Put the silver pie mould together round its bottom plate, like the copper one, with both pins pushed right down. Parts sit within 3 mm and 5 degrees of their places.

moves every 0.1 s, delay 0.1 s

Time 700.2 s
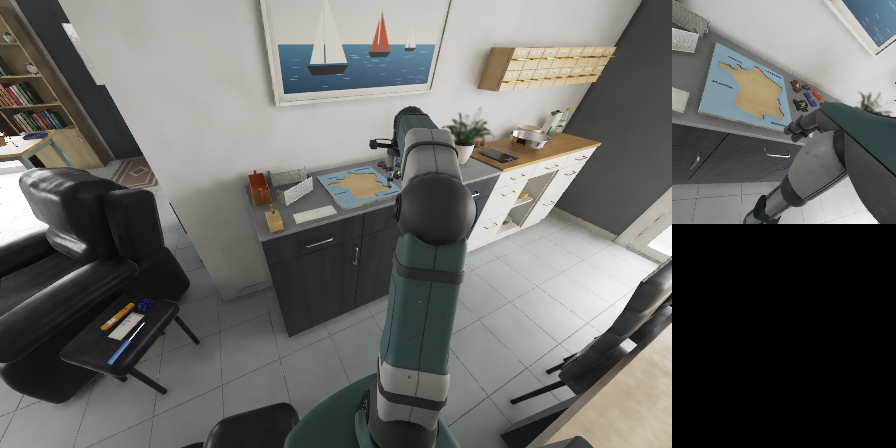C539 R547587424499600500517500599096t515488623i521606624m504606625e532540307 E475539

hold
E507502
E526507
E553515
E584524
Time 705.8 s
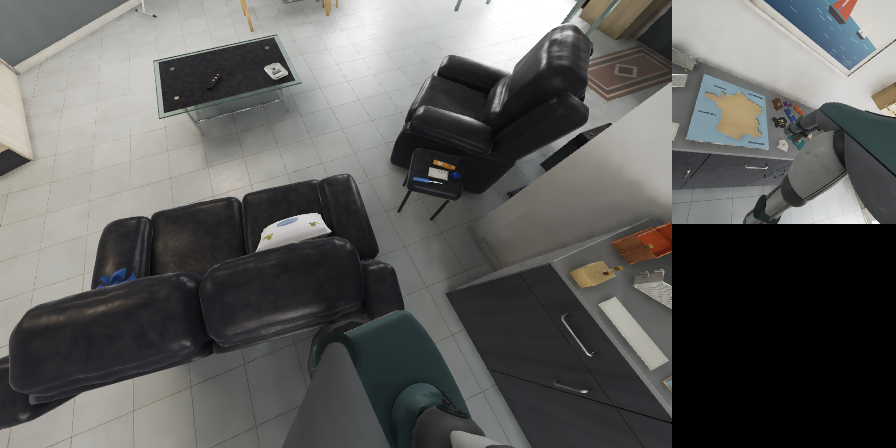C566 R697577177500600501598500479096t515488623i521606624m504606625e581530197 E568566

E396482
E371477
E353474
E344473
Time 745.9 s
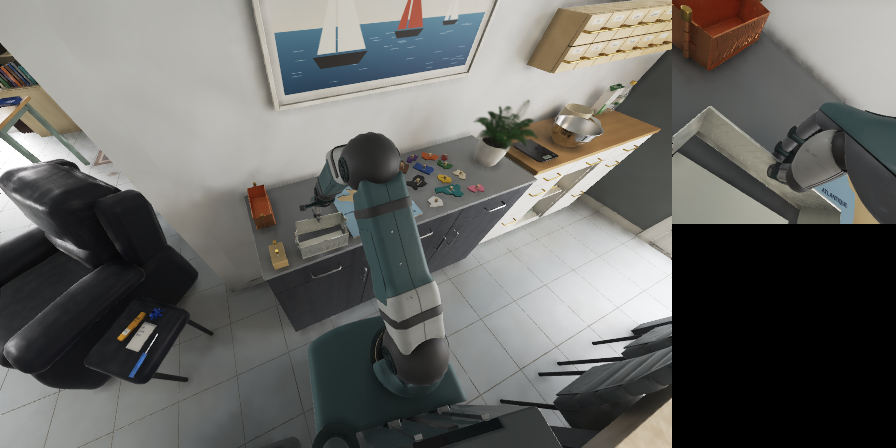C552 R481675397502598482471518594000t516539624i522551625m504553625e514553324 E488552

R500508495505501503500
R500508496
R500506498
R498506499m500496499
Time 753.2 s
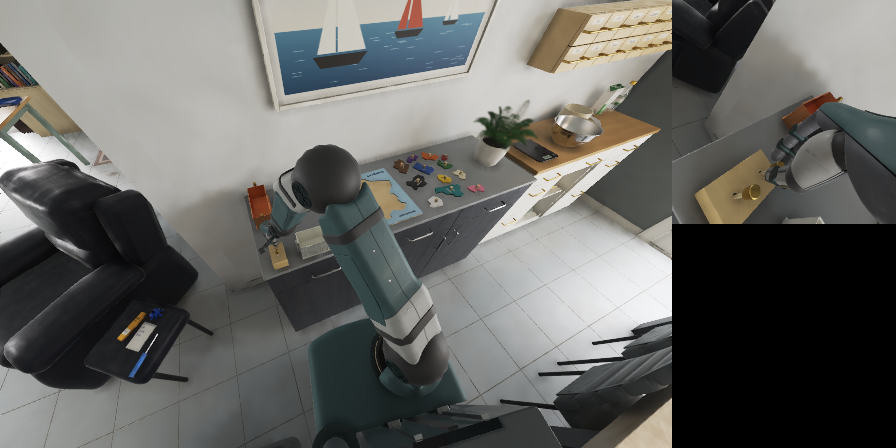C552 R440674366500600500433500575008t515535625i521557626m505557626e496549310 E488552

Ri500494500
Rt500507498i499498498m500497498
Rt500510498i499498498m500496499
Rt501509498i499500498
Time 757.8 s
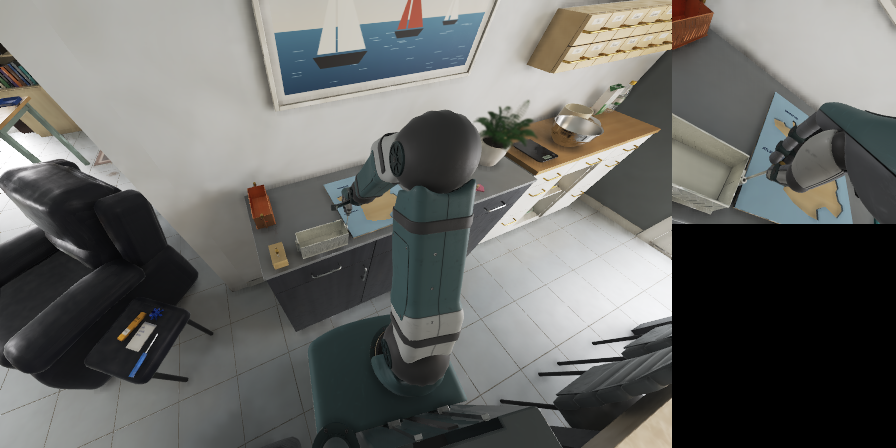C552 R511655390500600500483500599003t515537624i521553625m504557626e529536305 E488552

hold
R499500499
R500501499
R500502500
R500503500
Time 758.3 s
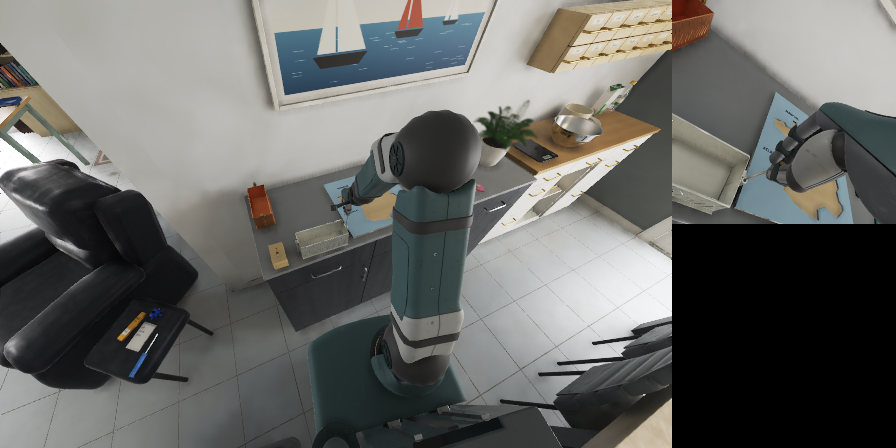C552 R511655389500600500483500599003t515537624i521553625m504557626e529536305 E488552

R500503500
R500502500
hold
R500501500
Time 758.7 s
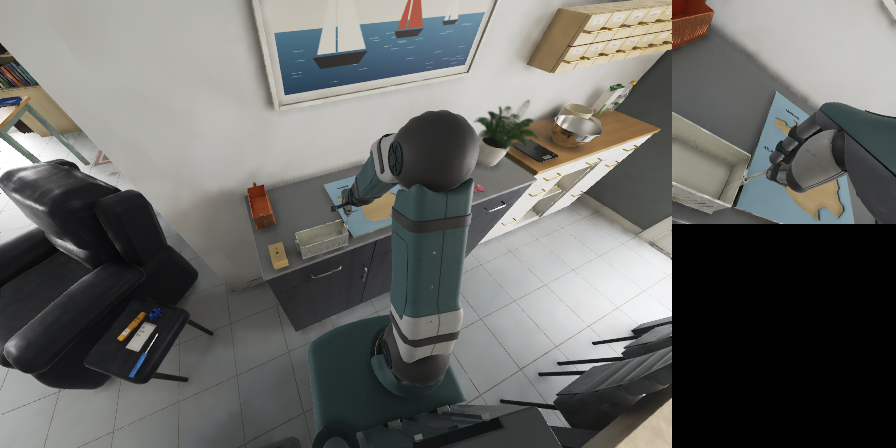C552 R511656389500600500483500599003t515537624i521553625m504557626e529536306 E488552

hold
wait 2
R499504500t499511497i499496499m501492497
R498507500t499513496i499495498m501491496
R498509500
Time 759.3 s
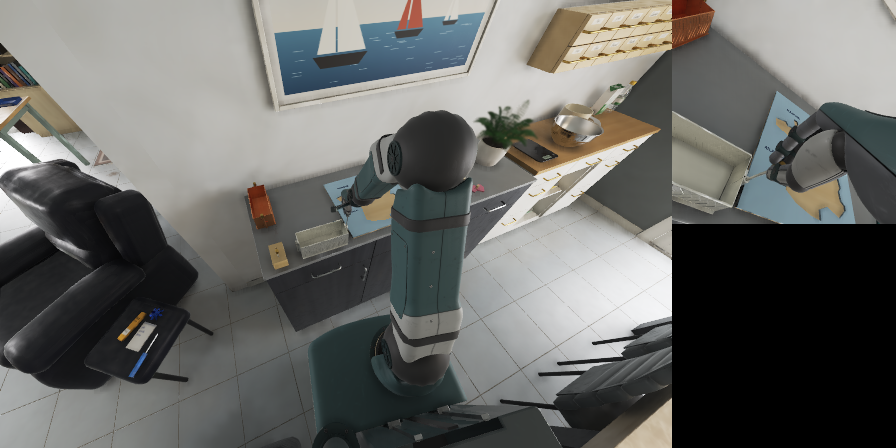C552 R511657390500600500483500599003t515537625i521552625m504557626e529536307 E488552

R498510500500499500500
R498509500m500492496
R499507500t500510497i500497499m500494498
R499505500t500503499i500499500m500498499
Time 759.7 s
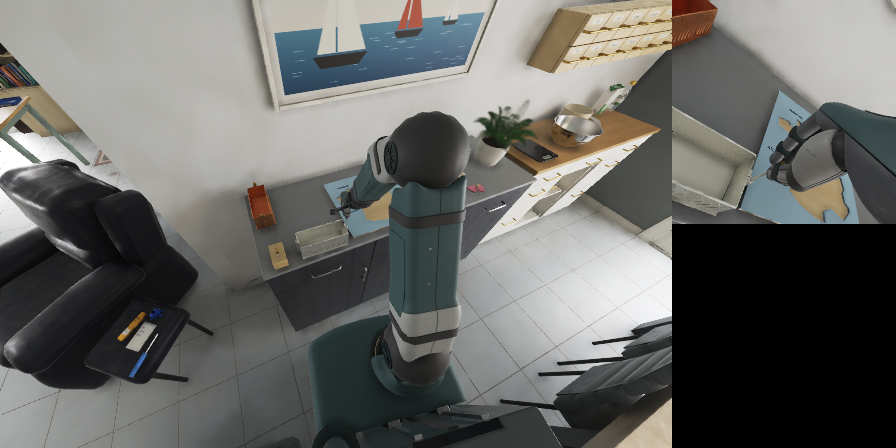C552 R510660390500600501482499598002t515537625i521552624m504557626e528538309 E488552

Rt500499500i500501500m501501500
Rt500497500i500503500m501503500
Rt500495500i500505500m500505500
hold
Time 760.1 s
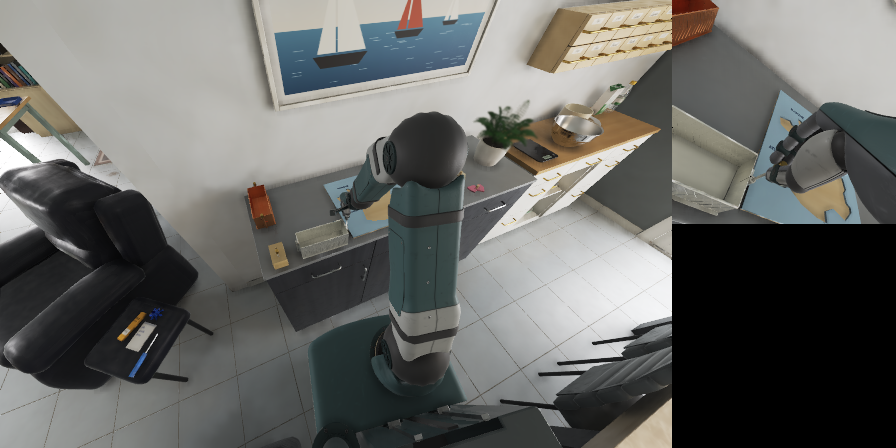C552 R510661390500600500482500598007t515535625i521554625m505560626e528538309 E488552

Ri500504500m500502500
Rt500499500i500503501
R500498500i500503501m500499500
R500490500t500501500
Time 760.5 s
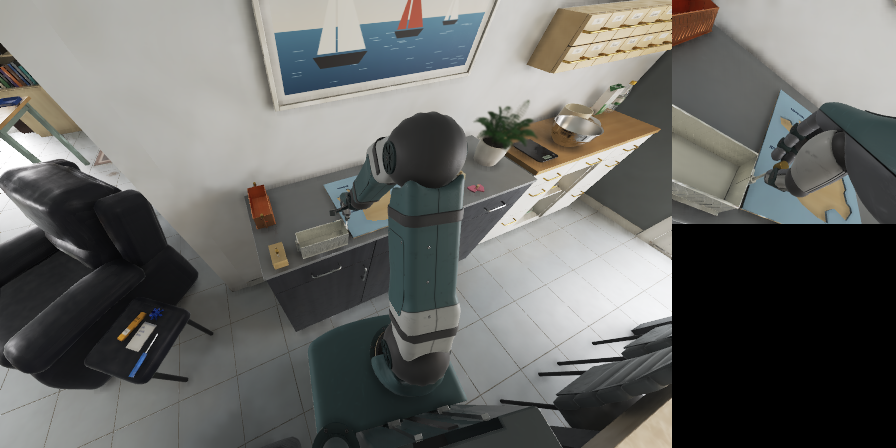C552 R510661390500600500482500598014t515532625i521559625m505562626e528538309 E488552

R500482500
R501486499i500501500
R501495500
R500499501
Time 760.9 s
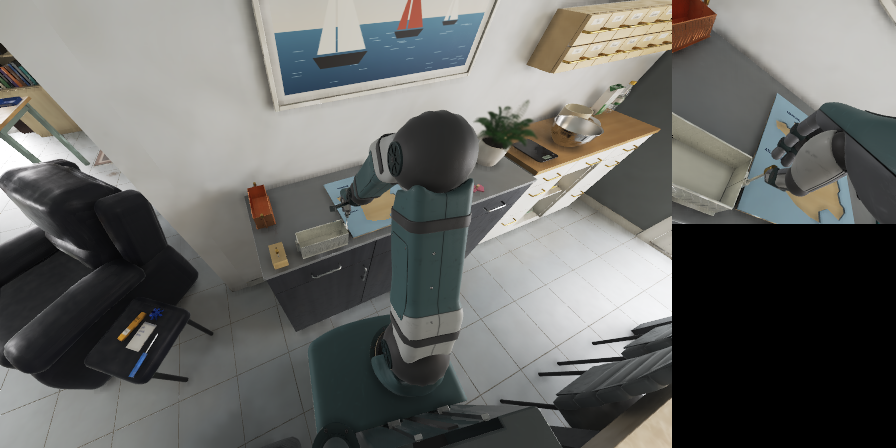C552 R510656389500600500482500598013t515533625i521560626m504562626e529536306 E488552

hold
hold
hold
R502501503500501500500t500506500i500494500m500494500
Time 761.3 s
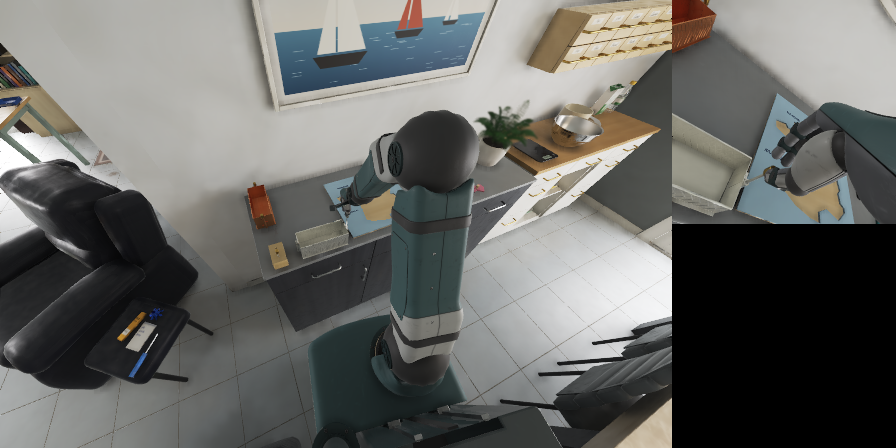C552 R510655390500600500482500598014t515533625i521561626m504562626e529536306 E488552

R503502506
R502501505t500506500i500494500m500493500
R501501502t500506499i500493499m500493499
R500504499t500503499i500497499m500498499
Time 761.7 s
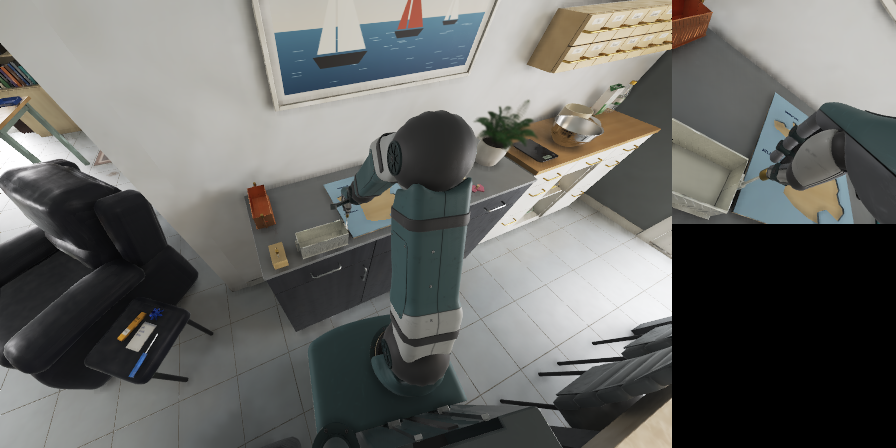C552 R511656391500600500483500599002t515538625i521555626m504555626e529536306 E488552

R500507499t501508497i500494498m500497498
R500511499t502515494i499490496m500495497
R500516498t503522490i498484493m500492496
R500517498t503522490i498483492
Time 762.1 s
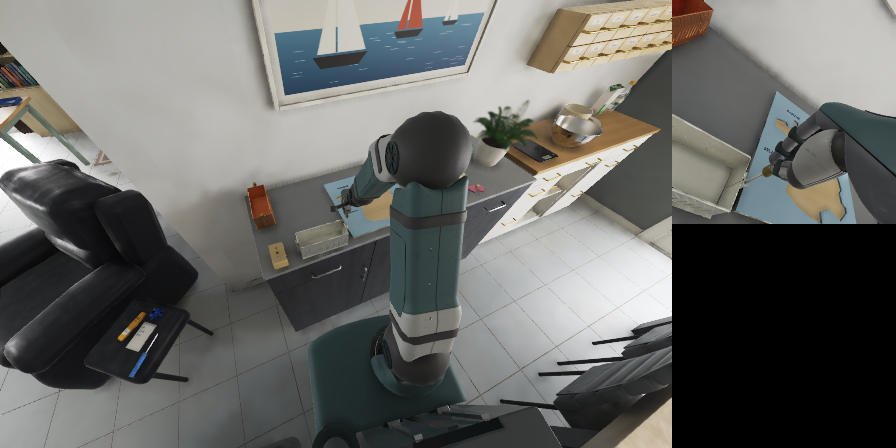C552 R511659391500600501483499599000t515545623i521552625m504551624e528537309 E488552

R500517498
R500517498t505519492i502484493m501495498
R499518498t503513495i498488495m501497499
R499518499t502508497i497492497m501499500
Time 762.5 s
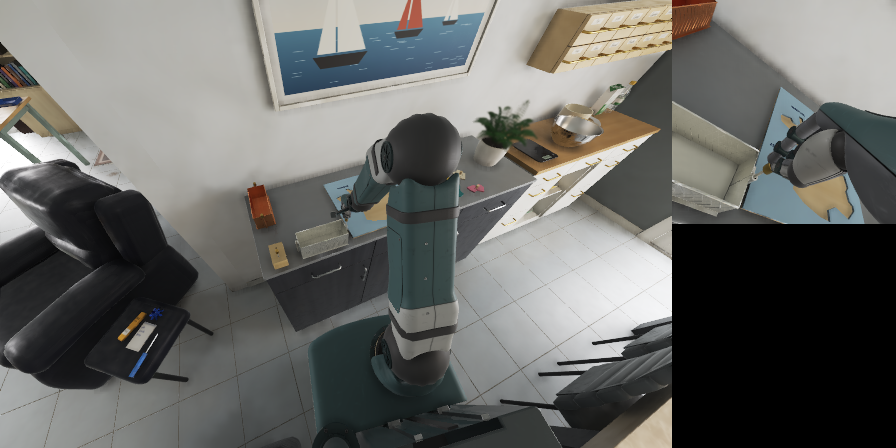C552 R510665390500600501483499599000t514546622i522551625m504550624e528540312 E488552

R500518500t502503499i499495498m501500500
R500515500t501502499i499496498
R500512501
R500510501t501503499m500501500
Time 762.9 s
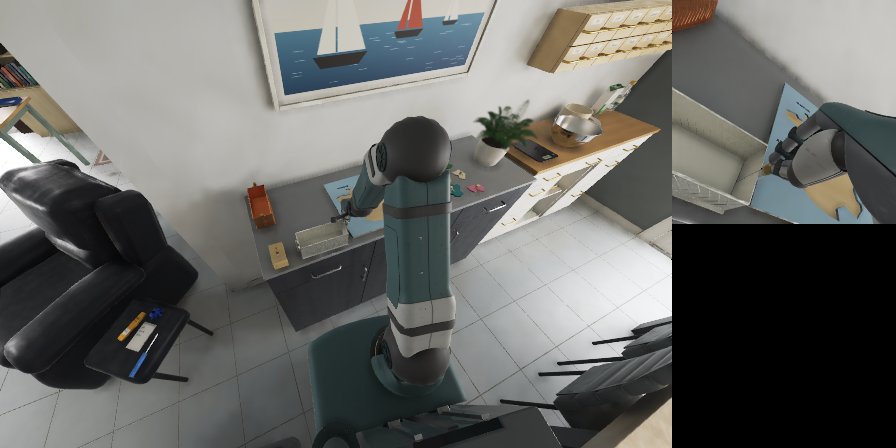C552 R510670390500600500483500599000t515544623i521552625m505550624e527543316 E488552

R500509500
R499507500
hold
hold
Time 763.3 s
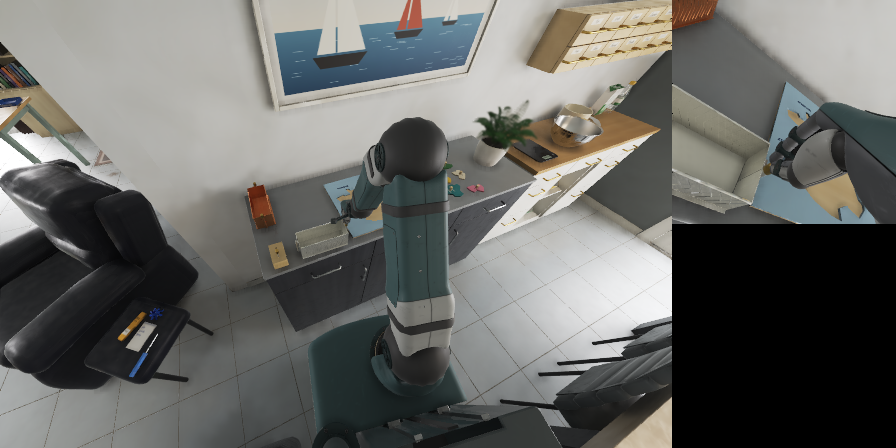C551 R510671391500600501483499599000t514544623i521553625m505550624e527544318 E488552

R499498500t501501500i500497499m500502501
R497490499499499500500t501494501i500504500m499508502
R485487493500496500500t501486501i500512500m500510500
R471490484500493500500t501483501i500514500m500514501
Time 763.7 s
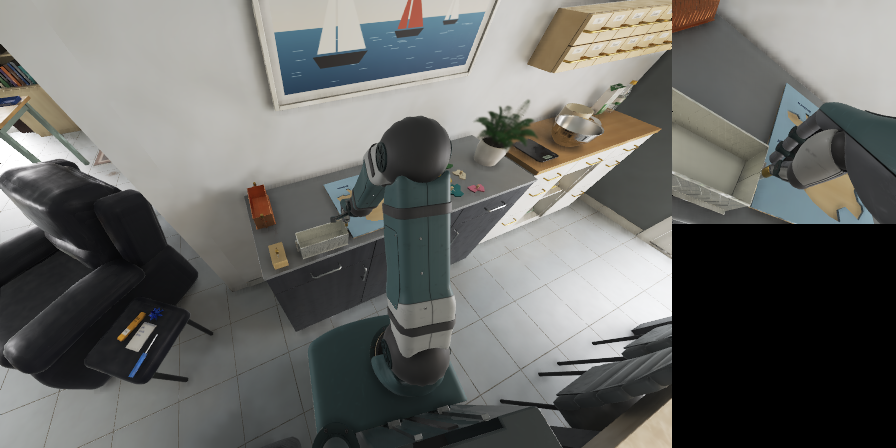C552 R509669389500600500482500598000t514541623i521554625m504555625e527543315 E488552

R458494477500490500500
R450495474500487500500
R446496472500486500500m500503500
R444497470500486501500
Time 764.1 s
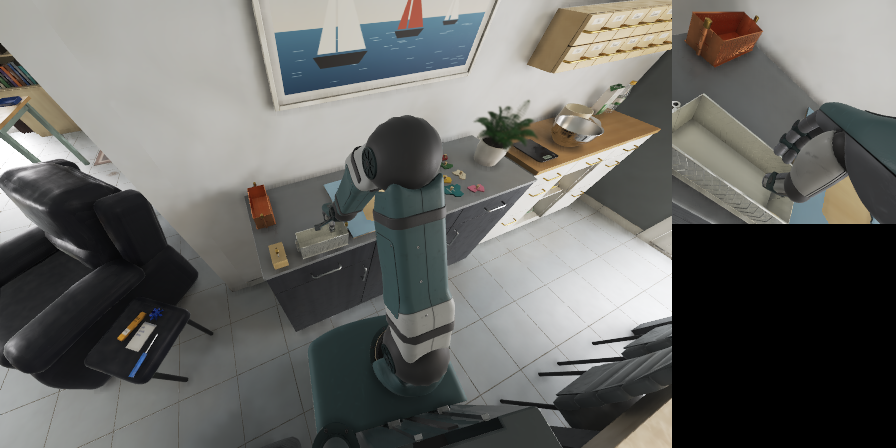C552 R491666380501600500466500594025t515527624i521567625m504567626e521540310 E488552

R443499470500486501500
R443500470499486500500
R444501470499486500500
R446501471500487501500
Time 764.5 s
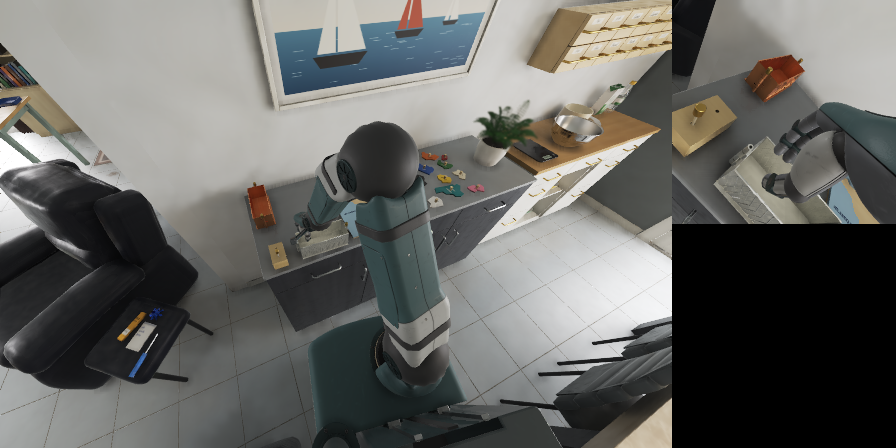C552 R468666368501600500447500585026t515526624i521567625m504568625e513539305 E488552

R451501474500488501500
R459502478500490500500
R468501482500492500500
R477501486499495501500
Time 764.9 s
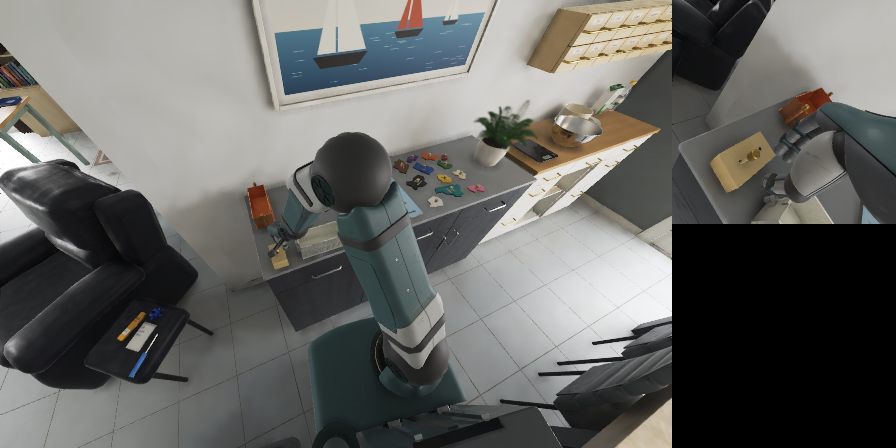C552 R449666358501600500433500574026t515526624i521567625m504568625e505541302 E488552

R486500492
R495500497500499500500
R499500499
hold
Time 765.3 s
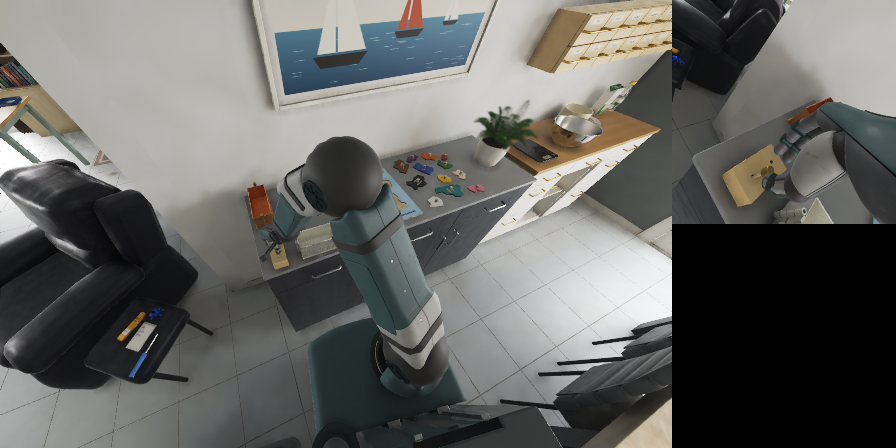C552 R444666355500600500430500572026t515526624i521567625m504568625e502541301 E488552

hold
hold
R500505502
R500511504500501501500
R500513503
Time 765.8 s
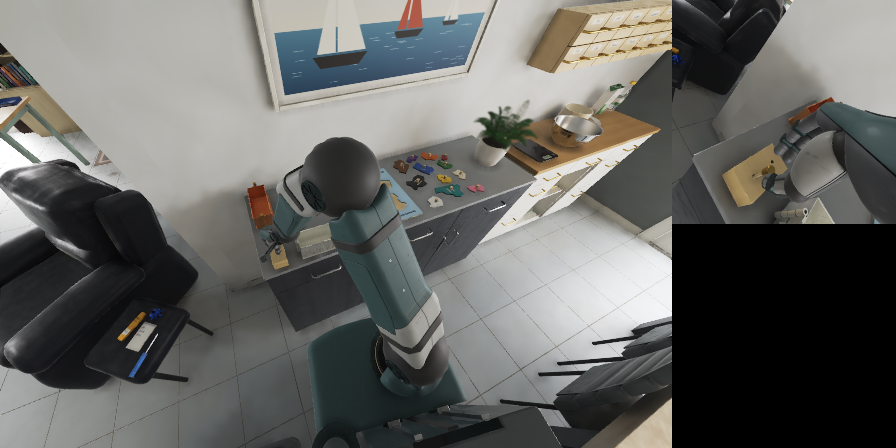C552 R444668356500600500431500572026t515526624i521567625m504568625e501542302 E488552

R500513501
R500510500
R501508500
R500504500
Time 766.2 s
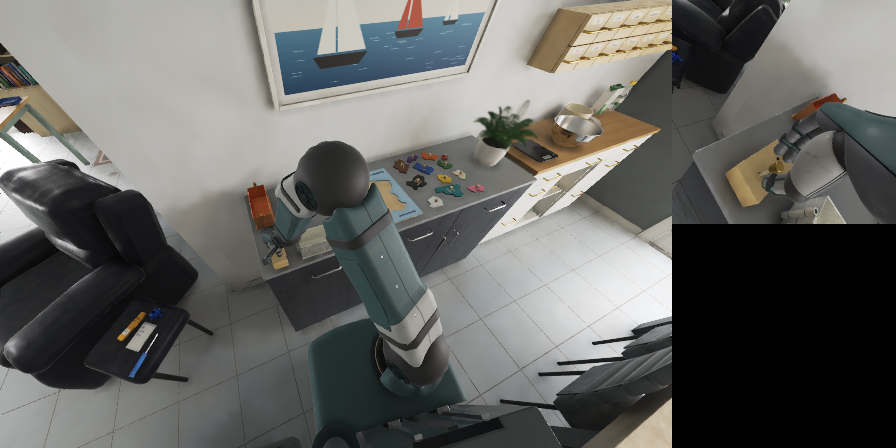C552 R444673356500600500431500573026t515526624i521567625m504568625e499545305 E488552

hold
hold
hold
Rt500505500i500496500m500495500
hold
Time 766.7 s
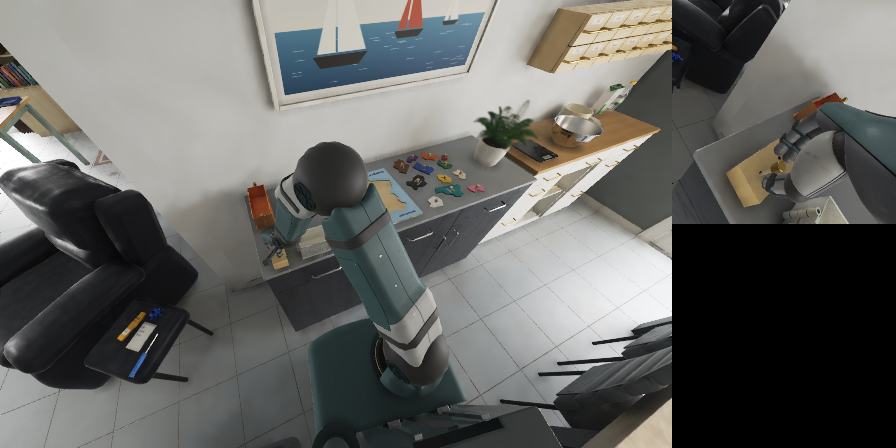C552 R444674356500600500431500573026t515526624i521567625m504568625e498545305 E488552

Rt500505500i500496500m500495500
Rt500504500i500495500m500495500
Rt500504500m500495500
Ri500495500m500495500
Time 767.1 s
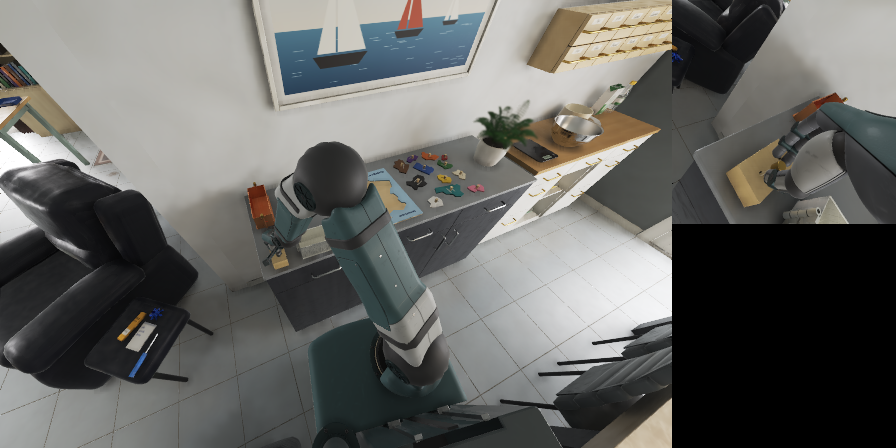C552 R444674356500600500431500573015t515532624i521562625m504561625e498545305 E488552

Rt500504500i500495500m500495500
Rt500504500i500495500m500495500
Rt499499500i500495500m500499500
Ri500495500m500500499
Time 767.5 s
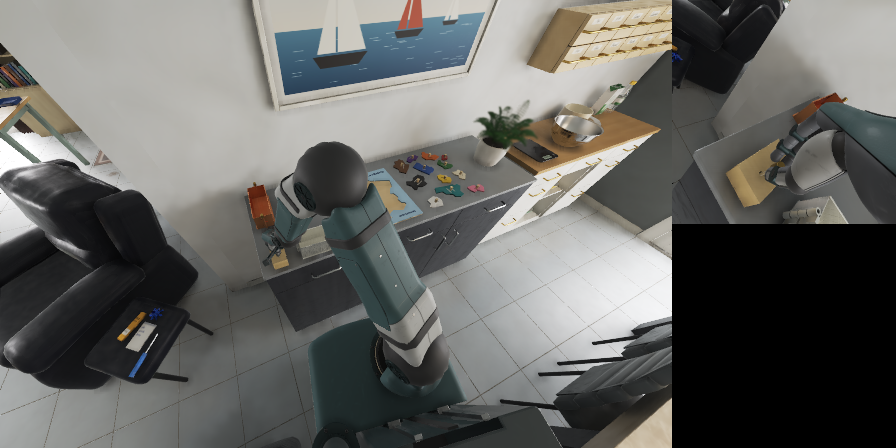C552 R444674356500600500431500573007t516535625i521556625m504557626e498545305 E488552

Rt500502499i500497500m500498499
Rt500507498i500498499m500497499
Rm500496499
hold
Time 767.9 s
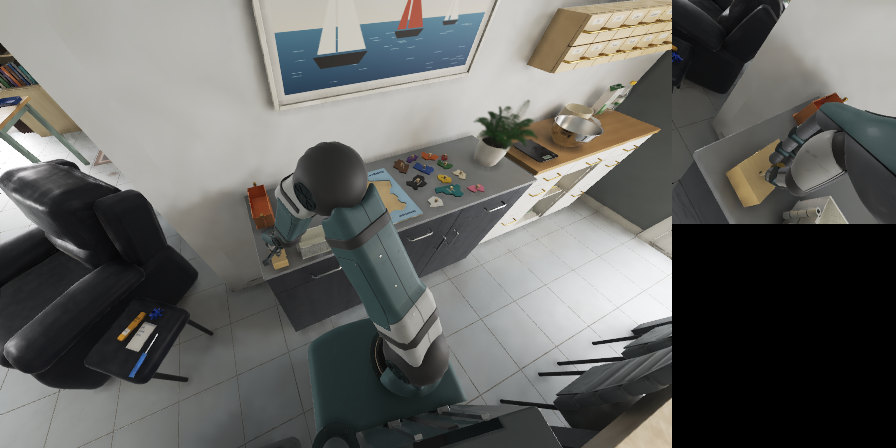C552 R444674356500600500431500573005t515535624i521553625m504557626e498545305 E488552

R501498500i500498499
R501495500t500505499
R500490500
R500484500
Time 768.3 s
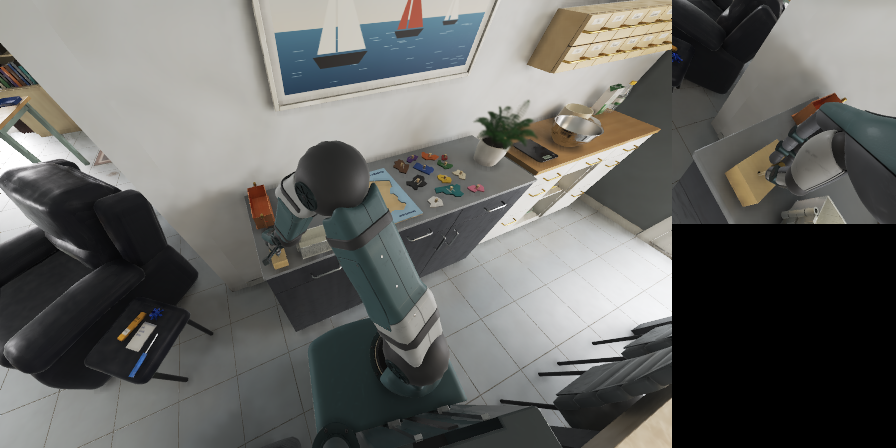C552 R444672356500600500431500573005t516535624i521553625m504556626e499545305 E488552

R500479500
R500475500
R506477504500501500500
R515482513500504500500
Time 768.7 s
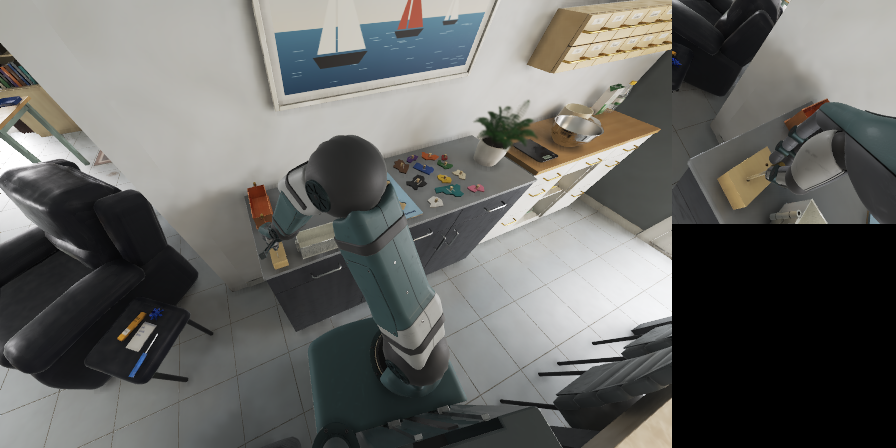C552 R444663356499600500431499573004t516535624i521553625m504557626e503540300 E488552

R522486520500507500500
R525487523499507500500
R525489521500507499500
R522490518500506500500t499505499i500499499m500495498
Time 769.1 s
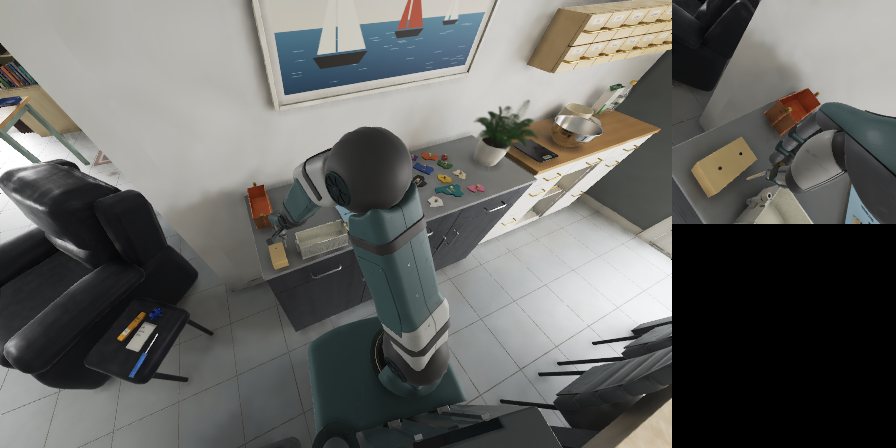C552 R453657364500600500439500579004t516535624i521553625m504557626e509537299 E488552

R517493515500505500500
R512498511500503500500
R508501507500502500500
hold
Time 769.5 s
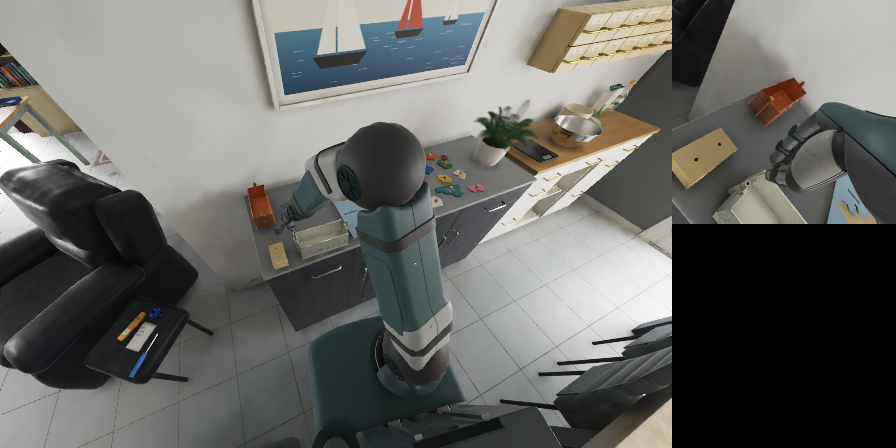C552 R460654370500600500444500583004t516536625i521553624m504556626e512536299 E488552

R502500501
hold
hold
R501501500
R502502500500500500500
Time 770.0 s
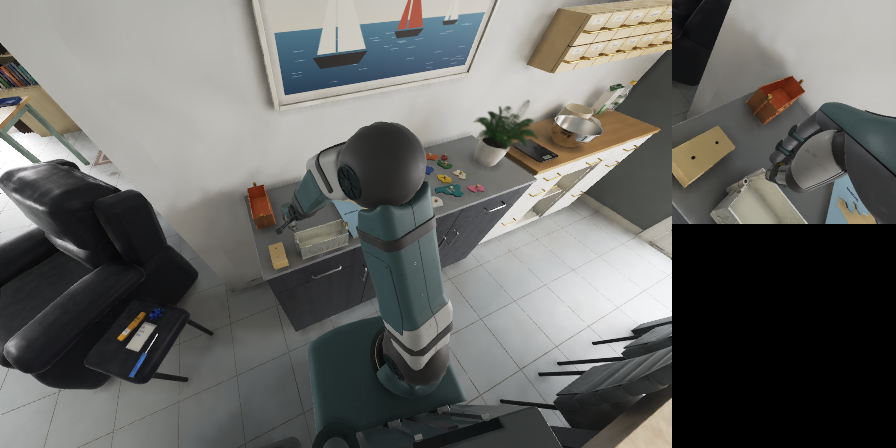C552 R460655370500600500444500583004t516536625i521553624m504556626e513536300 E488552

R502502500
R501502500
R501503500
R501504500
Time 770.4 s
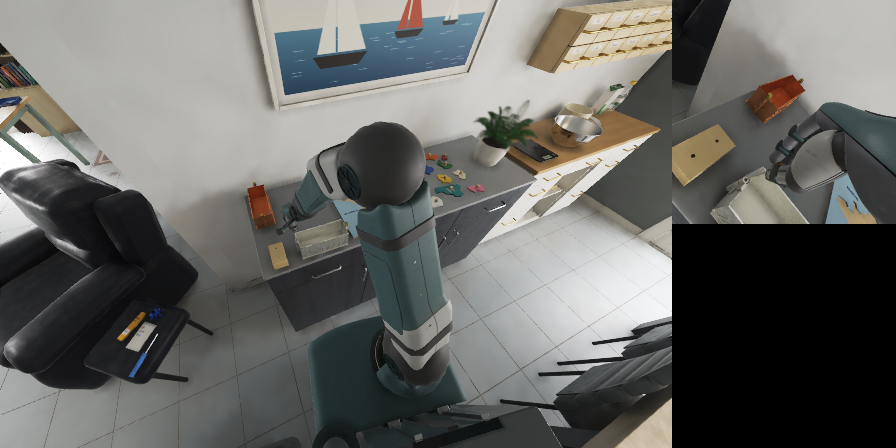C552 R461655370500600500444500583004t516536625i521553624m504556626e513537300 E488552

hold
R500501500
hold
hold
R499503500t499508497i499498499m501494497
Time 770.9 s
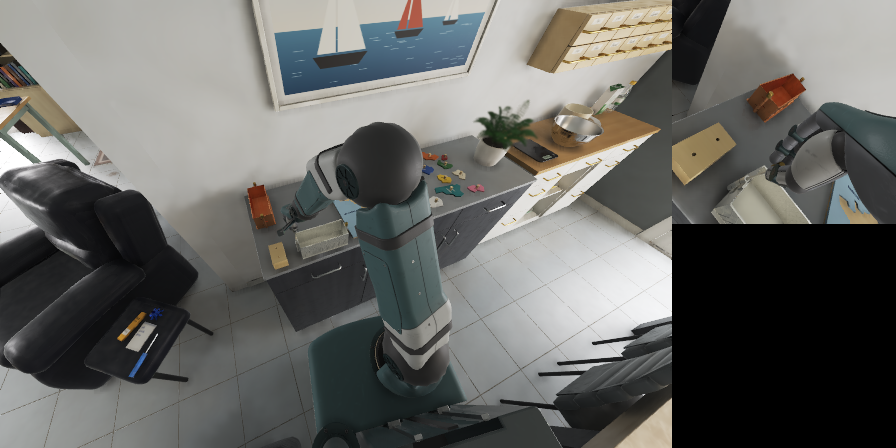C552 R461657370500600500444500583004t516536625i521553624m504556626e512537301 E488552

R498506500t499509497
R497508500i499497500
R497509500500499500500t499510497m500493497
R498509500t499511497i500496499
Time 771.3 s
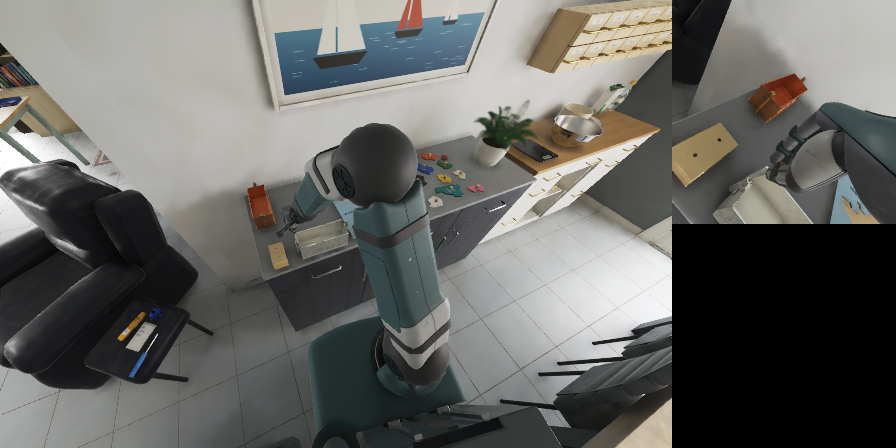C552 R460659370500600500444500583003t516536624i521553625m504556626e511538302 E488552

R499507500t499509497m500494497
Rt500503499i500499499m501498499
Rt500498500i500502500m501501500
Rt500496500i500504500m501503500
